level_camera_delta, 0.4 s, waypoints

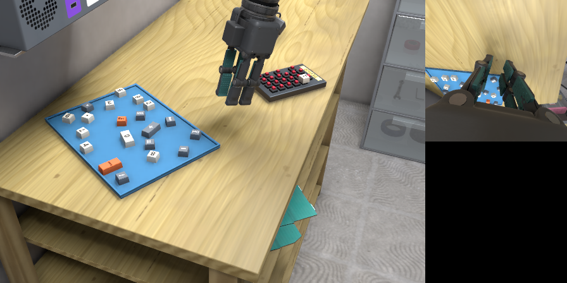R 46 466 762, -23 97 -12, 47 0 -89, 25. Camera 539, 1 61 79, 100 -1 0

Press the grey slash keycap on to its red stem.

R374501388500497500500
